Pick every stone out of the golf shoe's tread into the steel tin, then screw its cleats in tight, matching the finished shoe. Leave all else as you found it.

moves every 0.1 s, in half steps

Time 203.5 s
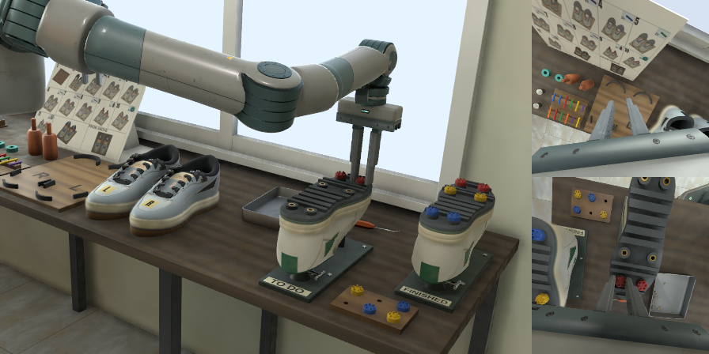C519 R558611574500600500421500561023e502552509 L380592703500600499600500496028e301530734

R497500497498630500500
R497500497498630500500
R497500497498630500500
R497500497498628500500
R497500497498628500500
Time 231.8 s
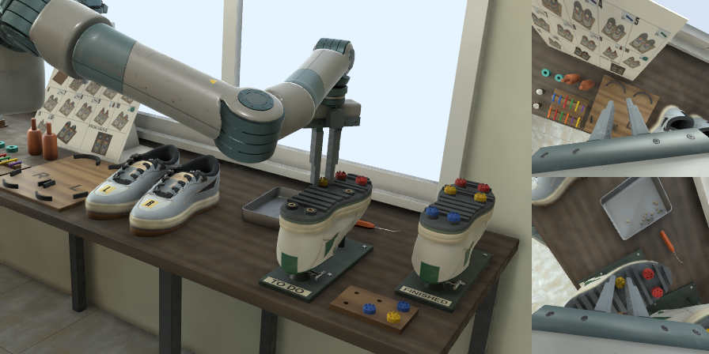C519 R536611569500600501594500534023e495561496 L380592703500600499600500496028e301530734

R497500497500502500508
hold
hold
R500494500
R500482500
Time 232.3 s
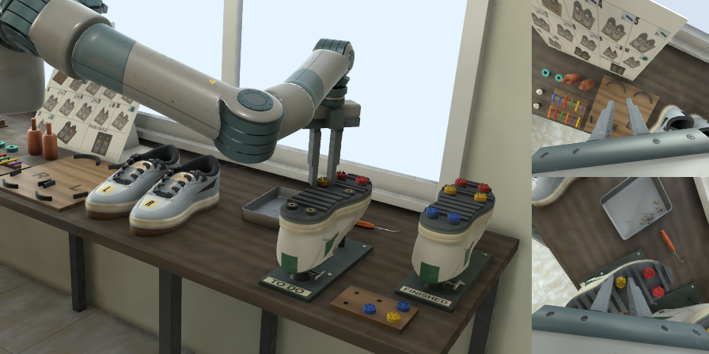C519 R535611569500600501594500533031e495561496 L380592703500600500600500496028e301530734

R501468494500498500500e508478502
R509458469500488500500e505458481
R523456438500476500500e497452462
R537468406500464500500e485454443
R546484388500456500500
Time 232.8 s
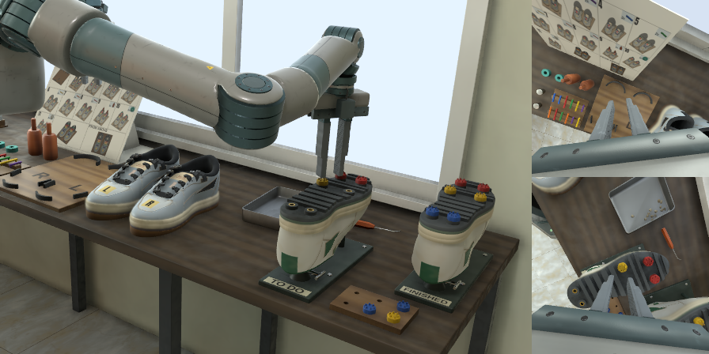C519 R540603560500600500589500545031e494553489 L380592703500600499600500496028e301530734

R550496378500452500500
R553500375500450500500
R552502377500448498500
R550506376500446498500
R550516378499444498500
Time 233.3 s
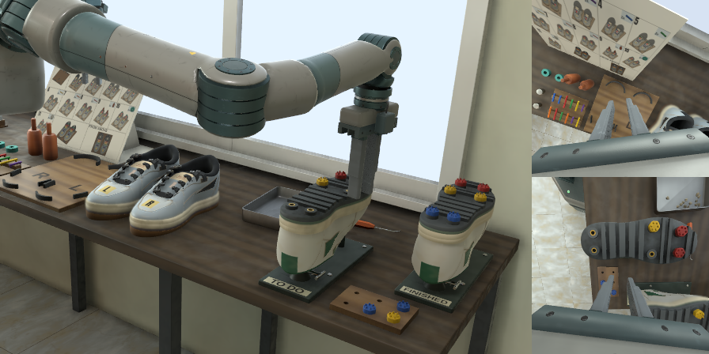C519 R552604532499600501565500576031e488545476 L380592703500600499600500496028e301530734

R549530382499442498500
R545548390500438498500
R541566397500436498500
R535586414499434498500
R527602430499436498500
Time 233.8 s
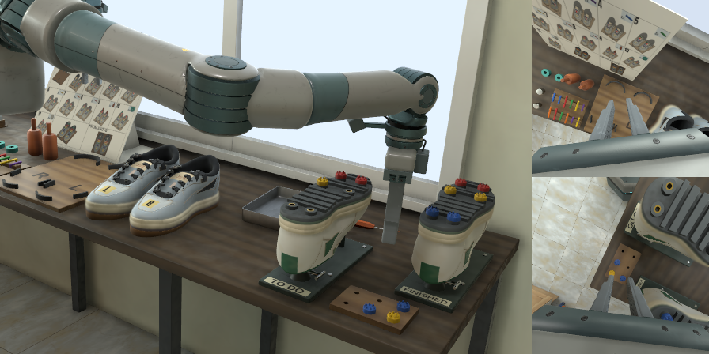C519 R562616507499600501521499598031e485545472 L380592703500600500600500496028e301530734

R518610453499440498500
R511610470499448498500
R503588486499462498500
R499562496499476498500
R498530500
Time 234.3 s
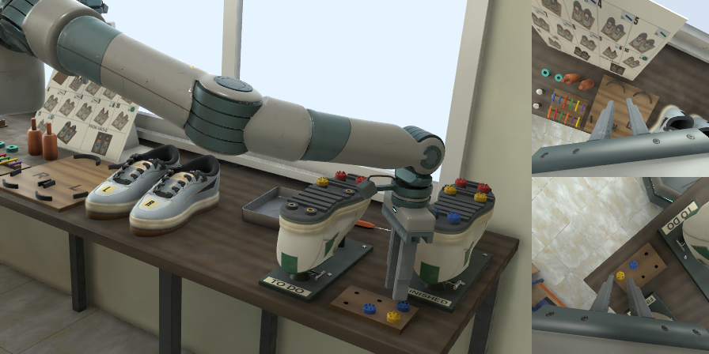C519 R565638500499600500485500599031e486552475 L380592703500600500600500496028e301530734

hold
R498500501500498500500
hold
hold
hold
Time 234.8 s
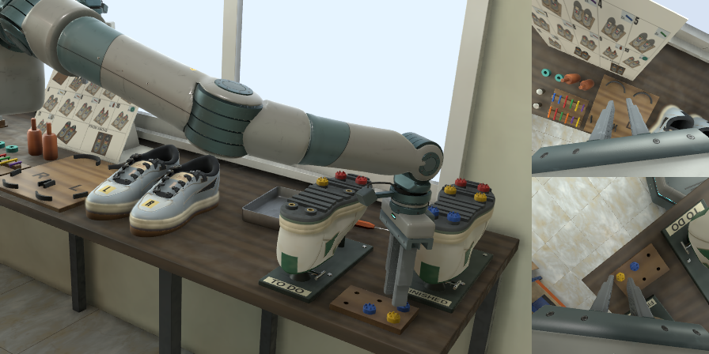C519 R565640500499600500483500599031e486553476 L380592703500600500600500496028e301530734

hold
hold
hold
R498494501
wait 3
R498508500
R498522500
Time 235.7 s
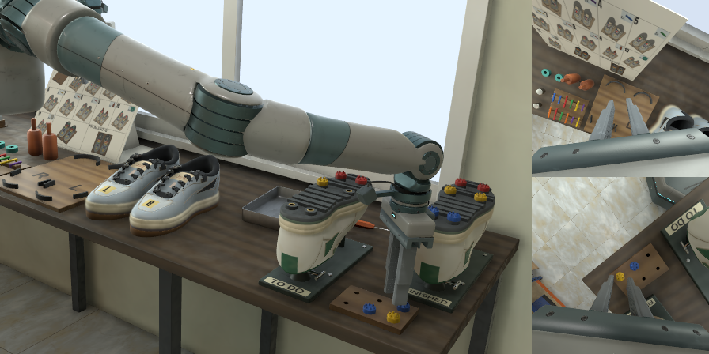C519 R565640501500600500483500599031e486553476 L380592703500600500600500496028e301530734

R498538501500500498500
R500546502
R498544501
R498536501
R498520500
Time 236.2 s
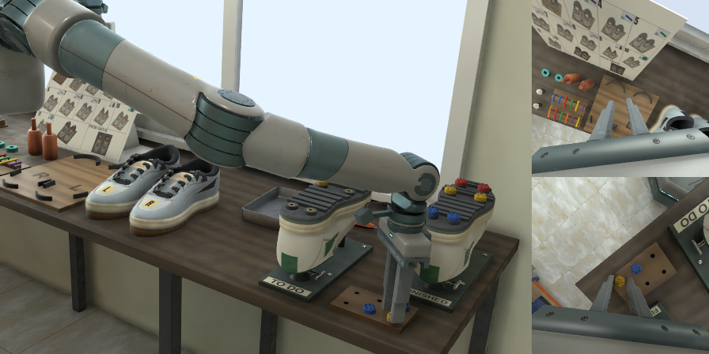C519 R565649501500600500483500599031e486558478 L380592703500600500600500496028e301530734

hold
hold
hold
R498496500500500500469
hold
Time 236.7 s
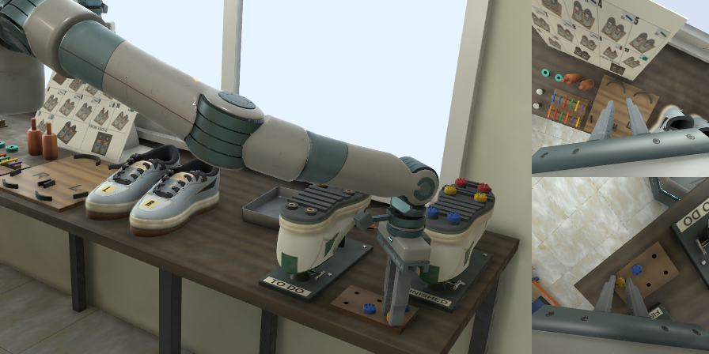C519 R566650501500600500483500599023e487559479 L380592703500600500600500496028e301530734

hold
hold
R498494501
R498482501
R498464500498496500500
R498432500498474500500
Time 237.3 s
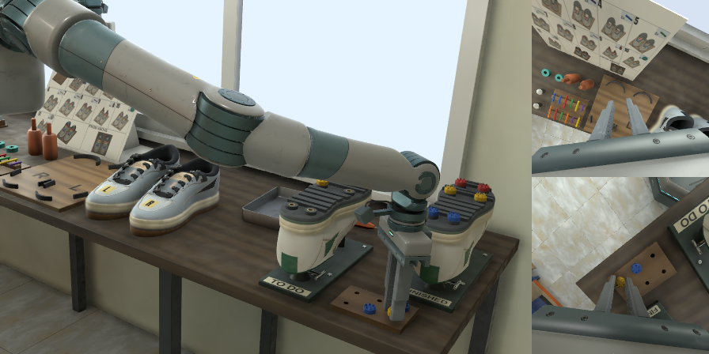C519 R566647501500600500481500598023e487557478 L380592703500600500600500496028e301530734

R496404499500448500500
R496380499500420500500
R496370501500402500500
R495370505500390502500
R493374513500384502500
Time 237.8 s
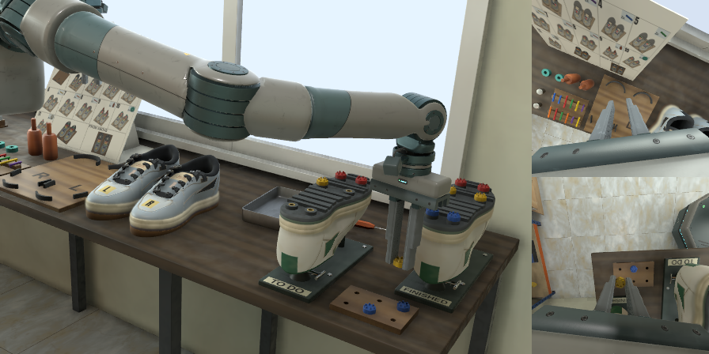C519 R565623501501600499429501570023e485546472 L380592703500600500600500496028e301530734

R490384522500382502500
R488398534500382502500
R485414546500382502500
R480426557500380502500
R477442571500380500500
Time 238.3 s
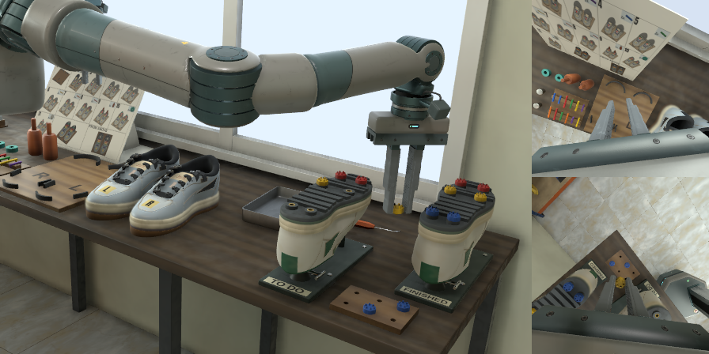C519 R563599511501600500403500474023e486541473 L380592703500600500600500496028e301530734

R474454580500380500500
R472468592500382502500
R471478602500382502500
R469488610500382502500
R467494613500380500500
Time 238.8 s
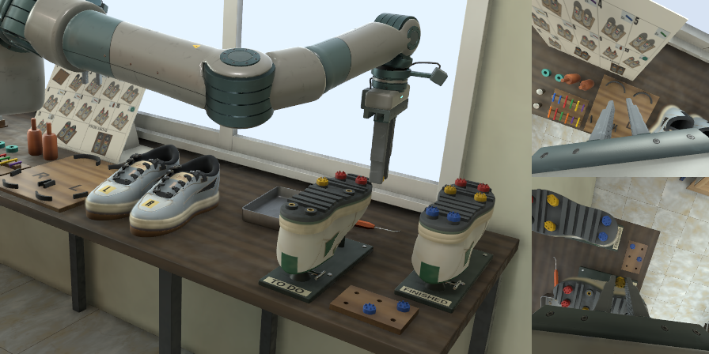C519 R557594533500600499464500407023e491543480 L380592703500600500600500496028e301530734

R464498615500380500500
R466498615500382500500
R468504607500386500500
R471510594500396502500
R481518563502418500500
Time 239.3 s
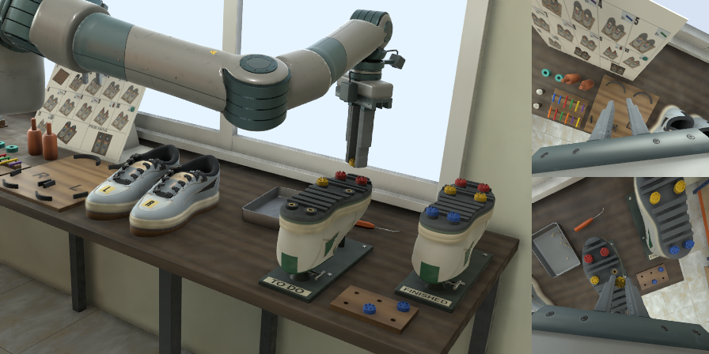C519 R550595558500600499550499413023e497546492 L380592703500600500600500496028e301530734

R487520536502444500500
R493514513502470500500
R495506503
hold
hold
hold
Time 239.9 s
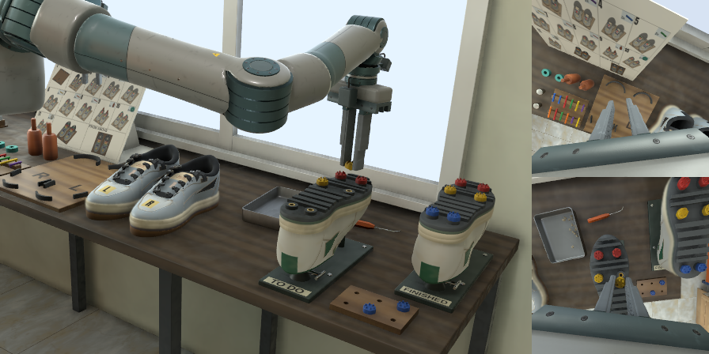C519 R549598561500600500565500424023e498548495 L380592703500600500600500496028e301530734

hold
hold
R499498498
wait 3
R498512500498498500500
R499526498
R500546498500496500500
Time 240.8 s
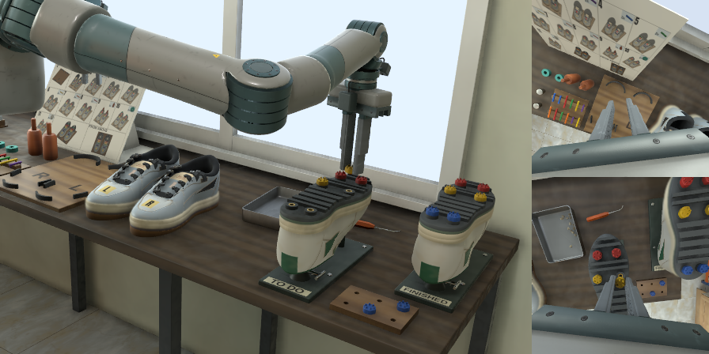C519 R549601560500600499566499425023e498549495 L380592703500600500600500496028e301530734

R500554498500494498500
R499548498
R499534498500504498500
R499514498500544500500
R499504498500588500500
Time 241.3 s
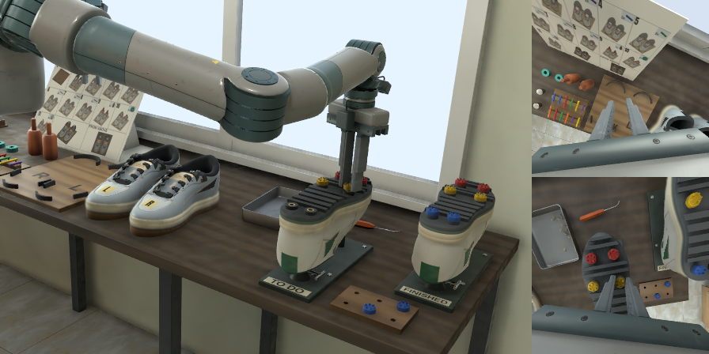C519 R550609560500600499561500421023e497552494 L380592703500600500600500496028e301530734

R501500496500620498500
R499500496500628498500
R499502498500630498500
R499502498500632498500
R499502498500632500500
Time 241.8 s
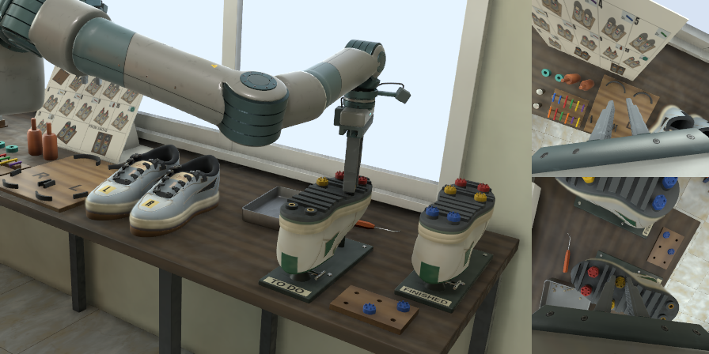C519 R550610560500600500459500409023e496554494 L380592703500600500600500496028e301530734

R499502498500630500500
R499502498500630498500
R499502498500630498500
R498502500500632498500
R498502500500630498500
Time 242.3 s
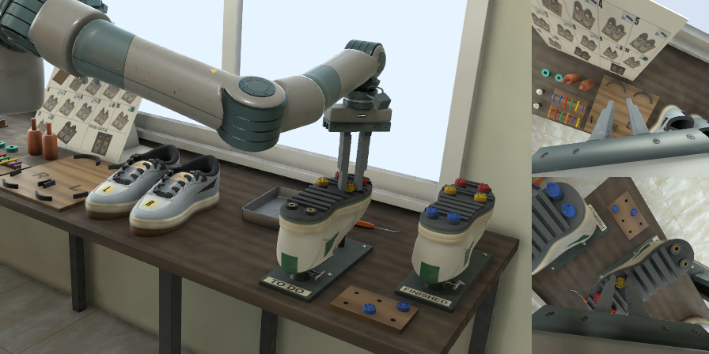C519 R549610559500600499401500489023e496556495 L380592703500600499600500496028e301530734

R498502500500630498500
R498502500500630498500
R498502500500632498500
R498502500500632498500
R498502500500630498500
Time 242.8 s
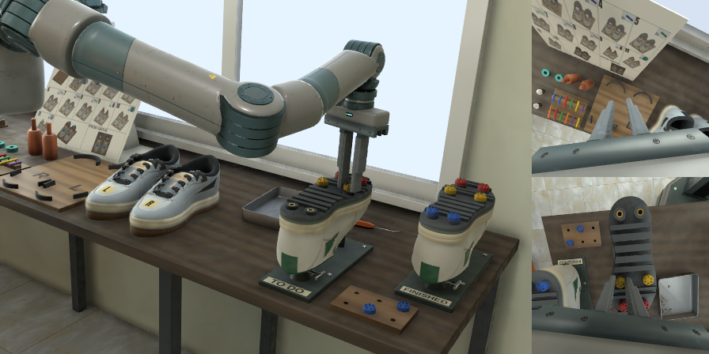C519 R549610560500600500439500579023e496558495 L380592703500600499600500496028e301530734

R500502500500630498500
R500502500500630498500
R500502500500632498500
R500502500500632498500
R500502500500630498500
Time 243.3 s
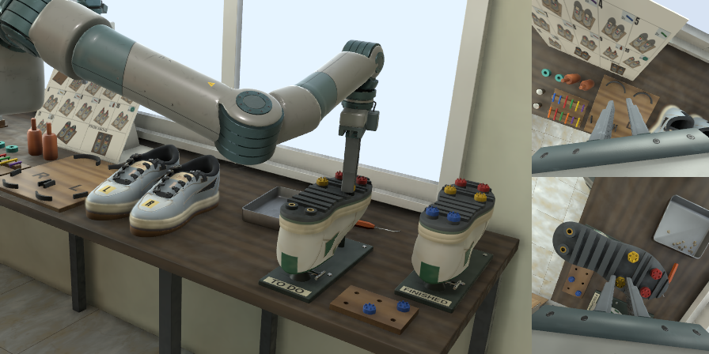C519 R549610560500600500527500596023e495562497 L380592703500600499600500496028e301530734

R502502500500630500500
R502502500500630500500
R502502500500632498500e497528520
R502502499500632498500
R502502499500630498500
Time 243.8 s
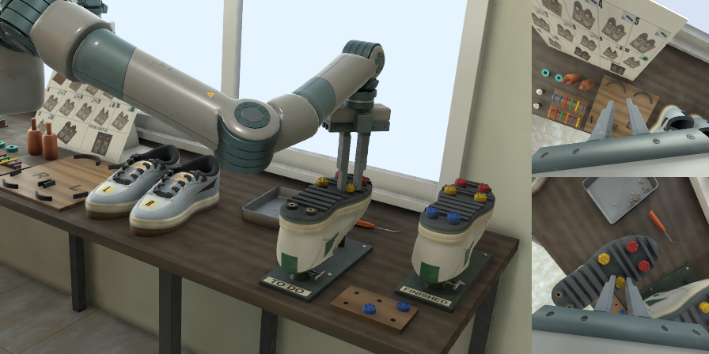C519 R549610560500600500599500516023e494567500 L380592703500600499600500496028e301530734

R500502498500622498500
R500502498500584500500
R500500498500542500500
hold
hold
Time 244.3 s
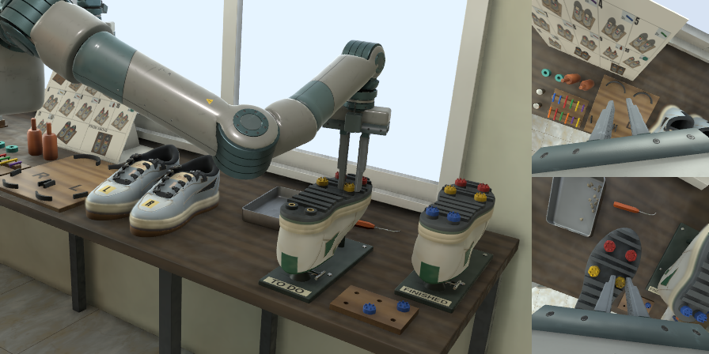C519 R549610560500600500595500469023e494570502 L380592703500600499600500496028e301530734

hold
R499498498500454500510e509462481
R499498496500408500507e513430464
R499498496500378500500
R497496495500372500500
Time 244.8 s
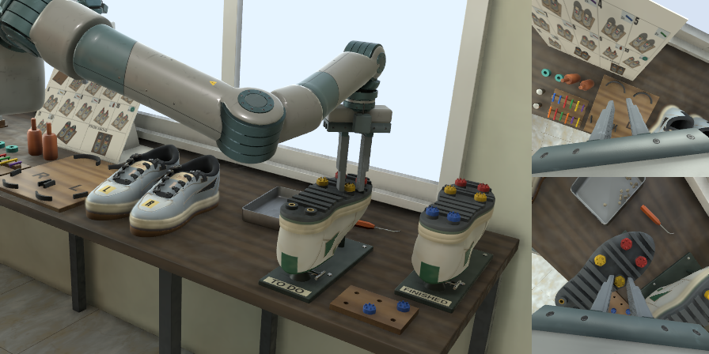C519 R550610560500600499599500512030e495561497 L380592703500600500600500496028e301530734

R496496499500370500500
R498496500500372500500
R498498500500372500500
R498498500500372500500
R498498500500372500500
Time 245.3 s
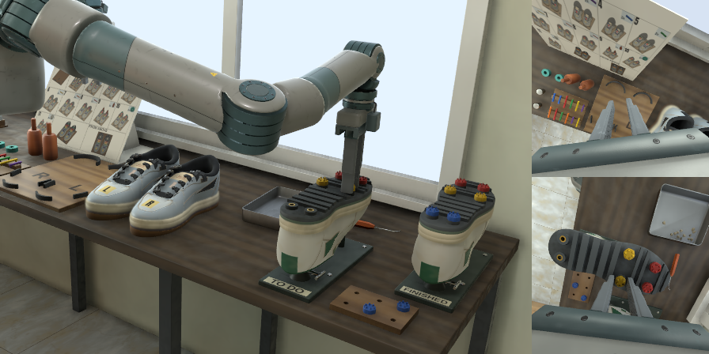C519 R549610560501600499532501595030e496557495 L380592703500600500600500496028e301530734

R498498500500372500500
R498498500500372500500
R498498500500370502500
R498496500500370502500
R498498500500372502500
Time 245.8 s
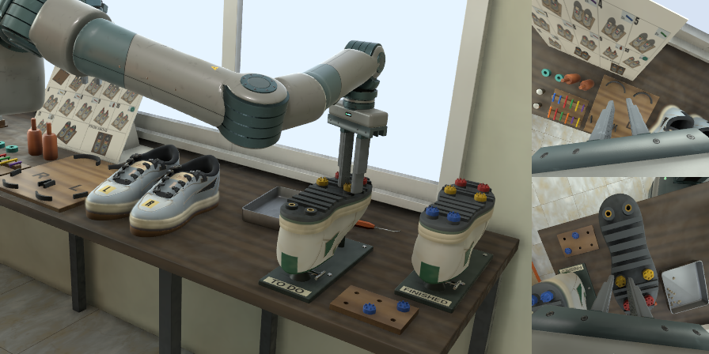C519 R549610560500600499436501577030e496554495 L380592703500600500600500496028e301530734

R498498500500372500500
R498498500500372500500
R498496500500372500500
R497498497500372500500
R497498497500372500500
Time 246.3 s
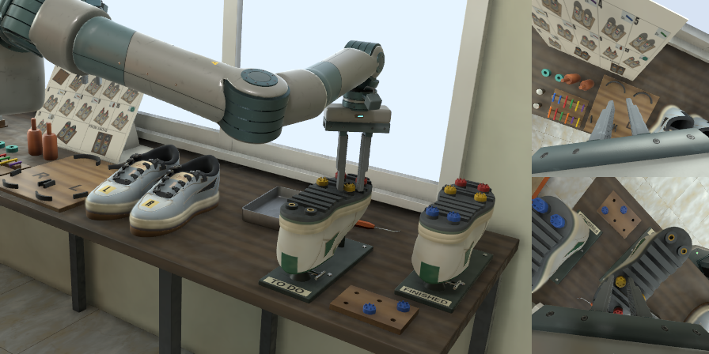C519 R549610560501600499401501487030e497552494 L380592703500600500600500496028e301530734

R498498500500370502500
R498498500500370502500
R498498500500372502500
R498498500500372500500
R498496500500372500500
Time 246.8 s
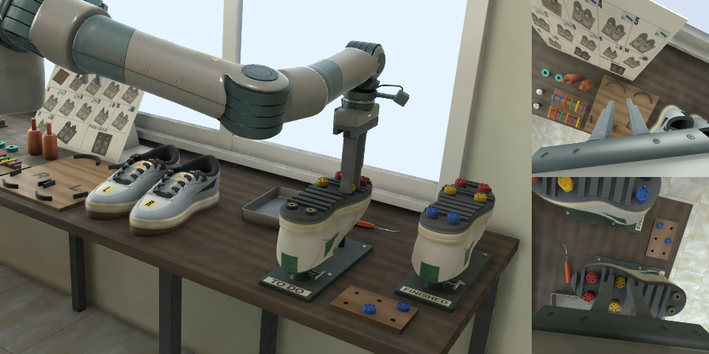C519 R549610560500600500459500409030e497550493 L380592703500600500600500496028e301530734

R498496500500372500500
R498498500500372500500
R498500500500372500500
R498498500500378500500
R498498500498416500500
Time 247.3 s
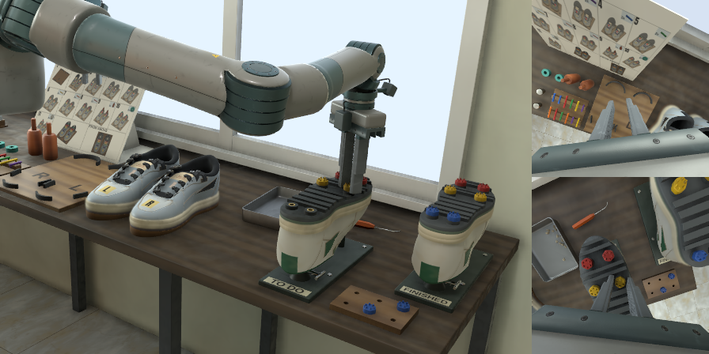C519 R549610560500600500553500415030e497549493 L380592703500600500600500496028e301530734

R499496498498458500500
hold
R498498500
hold
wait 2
R498498500500546500470
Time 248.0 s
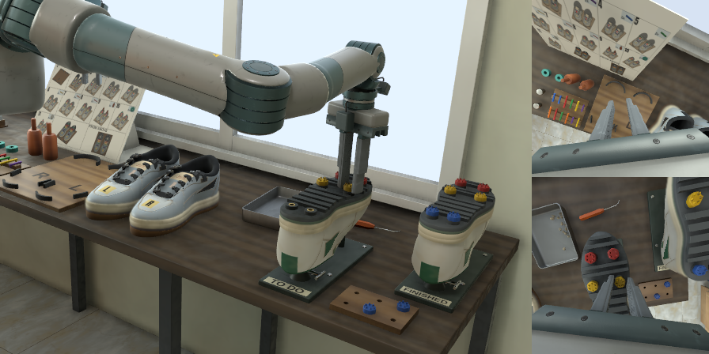C519 R549610560500600499562499421030e497549493 L380592703500600500600500496028e301530734

R498498500502592500500
R498498500502622499500
R499498498500628498500
R499498498500628498500
R498498500500628500500
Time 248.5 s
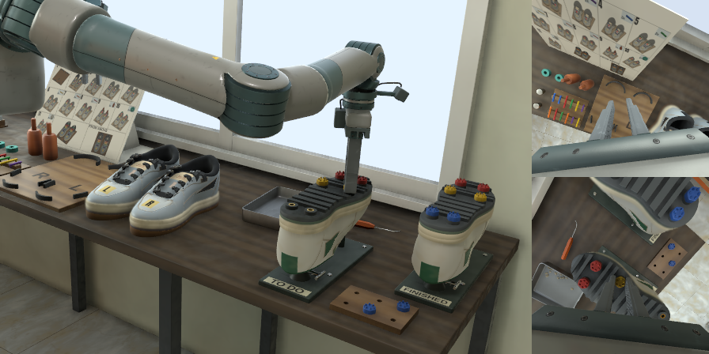C519 R549610560500600499481499402023e497550493 L380592703500600500600500496028e301530734

R498498500500628500500
R498498500500628498500
R498498500500628498500
R498498500500628498500
R498498500500630498500
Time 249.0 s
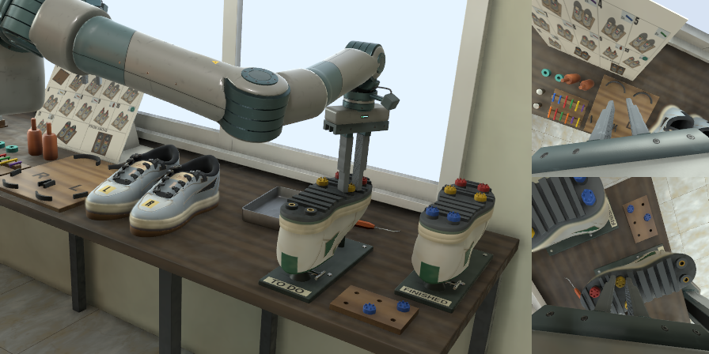C519 R549610560500600499407500464023e497552494 L380592703500600500600500496028e301530734

R500498500500630498500
R500498500500628498500
R500498500500628498500
R500498500500628498500
R500498500501630496500
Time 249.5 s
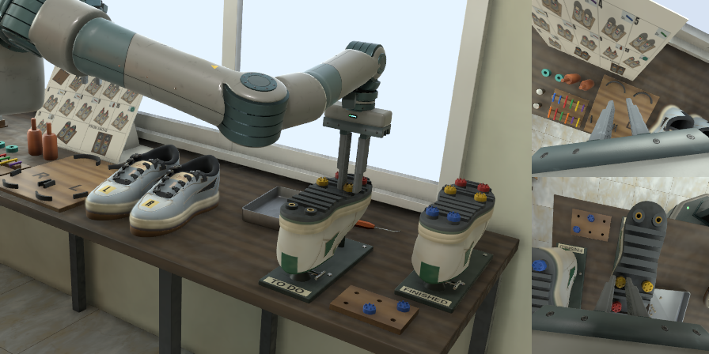C519 R549610560499600500420500560023e496554495 L380592703500600500600500496028e301530734

R500498500499628496500
R500498500499628498500
R500498500499628498500
R500498498499630498500
R500498498499630498500
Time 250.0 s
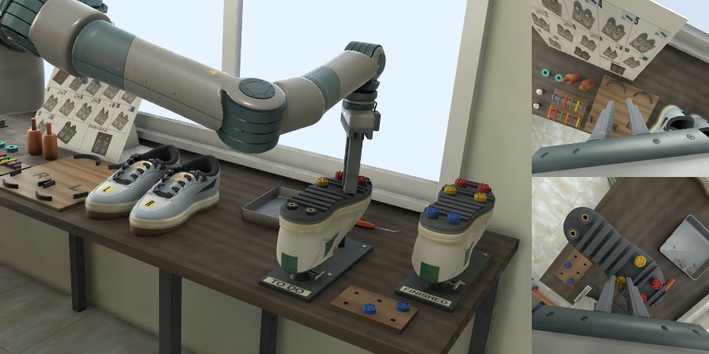C519 R549610560500600500509500600023e496557495 L380592703500600500600500496028e301530734

R500498498499628498500
R500498498499628498500
R500498498498628500500
R500498498500630500500
R500498498500630500500
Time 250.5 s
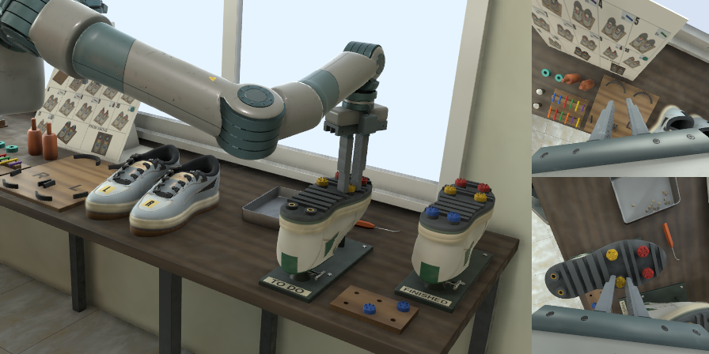C519 R549610560500600500585500553023e495560496 L380592703500600499600500496028e301530734

R500498498498628500500
R500498498500620500500
R500498498500584500500
hold
hold
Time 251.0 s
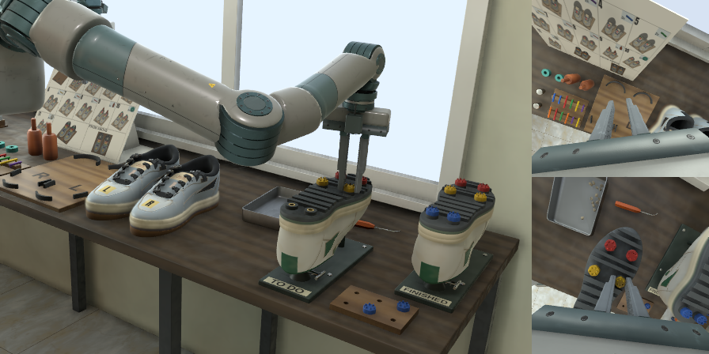C519 R549610560500600500595500469023e495562497 L380592703500600499600500496028e301530734

R499498498500502500500
hold
hold
R499498498500454500510
R499498498500408500507
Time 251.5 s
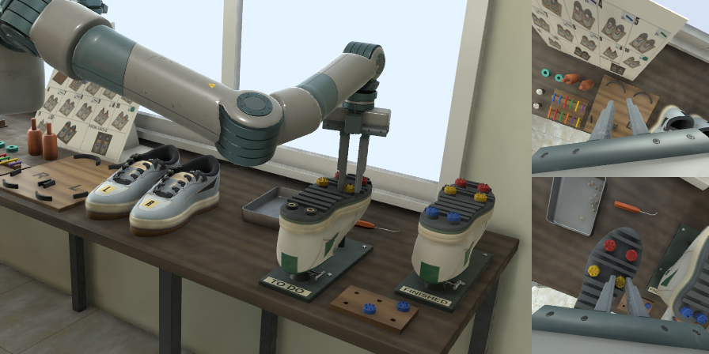C519 R549610560500600500597500475025e495562497 L380592703500600499600500496028e301530734

R499498498498378500500
R498498500500372500500
R498498500500370500500
R498498500500370500500
R498498500500370500500
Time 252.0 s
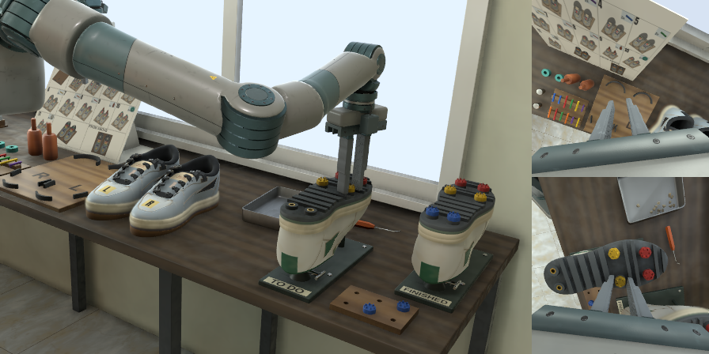C519 R550611560500600499574500567030e496558496 L380592703500600500600500496028e301530734

R496498499500370500500
R499496498500370500500
R499496498500370500500
R498498500500370500500
R498498500500370500500
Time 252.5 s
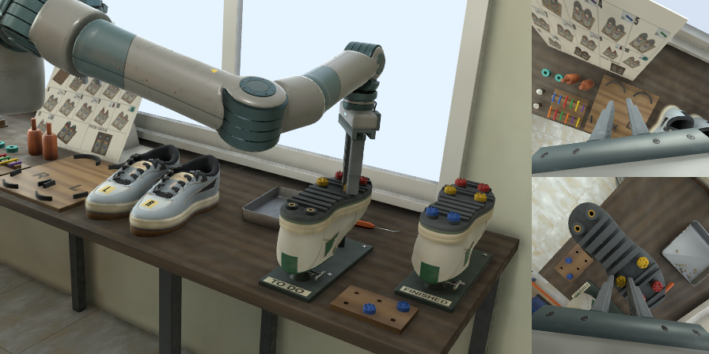C519 R549611560500600499480501598030e496555495 L380592703500600500600500496028e301530734

R498498500500370500500
R498498500500370500500
R498498500500370500500
R498498500500370500500
R498496500500372502500
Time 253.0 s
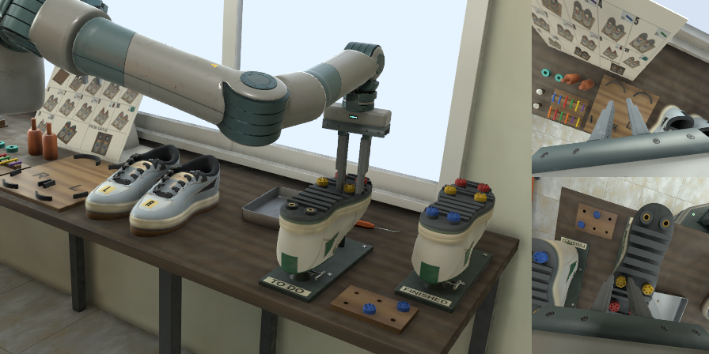C519 R550611560501600500406501534030e496553494 L380592703500600500600500496028e301530734

R498498500500372502500
R498498500500370500500
R498498500500370500500
R498496500500370500500
R498496500500370500500
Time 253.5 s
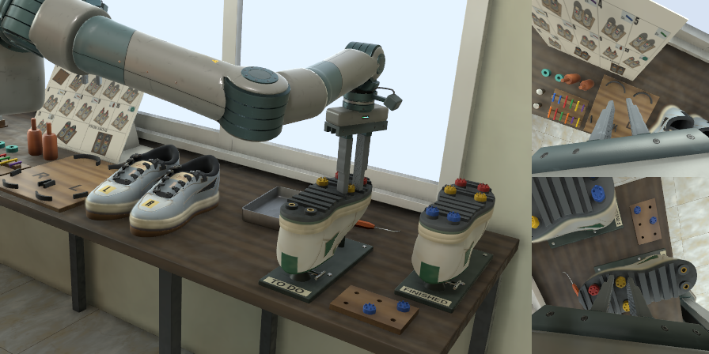C519 R550610560500600500422500437030e497551493 L380592703500600500600500496028e301530734

R497498497500370500500
R496498499500370500500
R498498500498370500500
R498498500498370500500
R498498500498370500500
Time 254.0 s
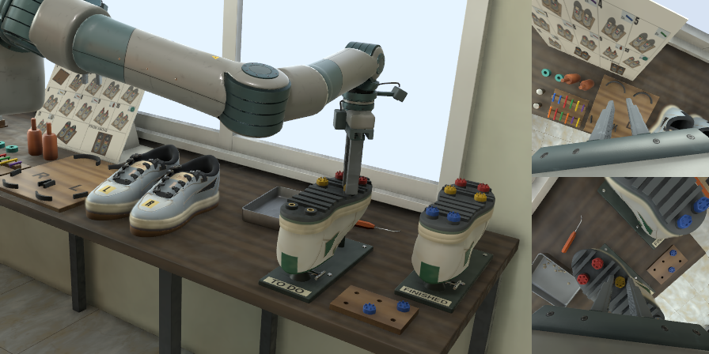C519 R549611560501600500514499401030e497549493 L380592703500600500600500496028e301530734

R498498500500378502500
R498498500500416500500
R498498500500460500500
hold
hold
